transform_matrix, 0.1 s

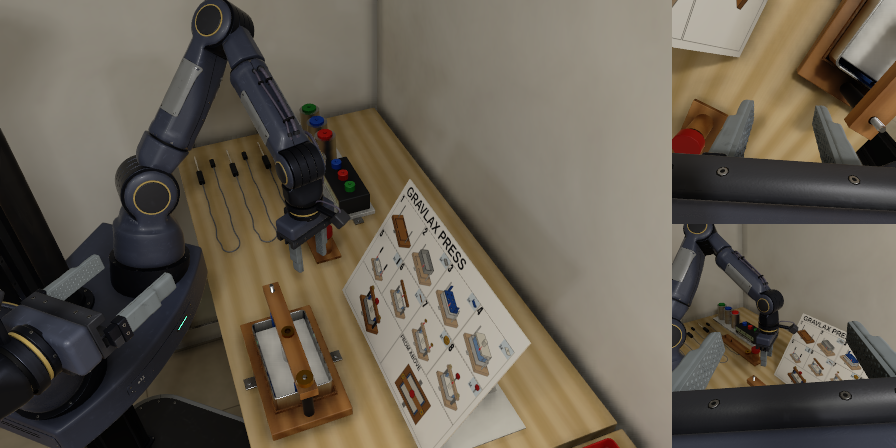R 357 -175 497, 14 99 -7, 97 -13 19, 110. L 383 237 144, 0 -1 -100, -39 -92 1, 52. Base. Camera 774 -526 993, -30 68 -67, 93 36 -5
right matrix: -0.178 0.974 0.141 0.357 0.095 -0.126 0.988 -0.175 0.979 0.189 -0.070 0.497; gripper: 0.110
left matrix: 0.920 -0.391 0.003 0.383 -0.391 -0.920 -0.008 0.237 0.006 0.006 -1.000 0.144; gripper: 0.052
base: 0.000 0.000 0.000

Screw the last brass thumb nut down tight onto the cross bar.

right matrix: -0.179 0.974 0.142 0.357 0.095 -0.126 0.987 -0.175 0.979 0.190 -0.070 0.497
left matrix: 0.995 -0.105 0.004 0.373 -0.105 -0.994 -0.006 0.265 0.004 0.006 -1.000 0.141
